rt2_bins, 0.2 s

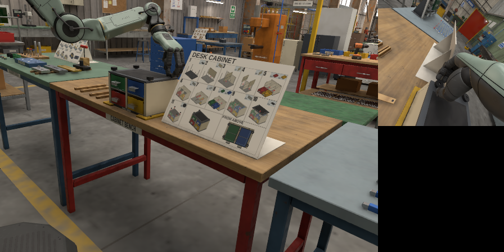R 707 -37 1028, 1 -5 -100, 25 -97 5, 22, tips 14 35 148, 31 75 149, 7 78 149, -14 52 68. Base. Camera 241 -1134 1233, 43 84 -34, 90 -43 6

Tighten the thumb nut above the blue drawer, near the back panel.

0 128 128 128 128 128 128 182 129 121 128 128 135 129 128 133 128 128 128 130 128 128 128
